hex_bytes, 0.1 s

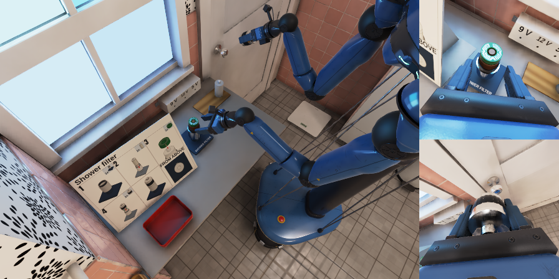R 171 737 989, -61 65 46, 74 25 62, 59. L -35 886 609, -74 62 27, 34 0 94, 64. Base. Camera 1034, 0 86 52, 100 0 0

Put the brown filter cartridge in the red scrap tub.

8008008008008008007E48407FD86D80080080050D800800800
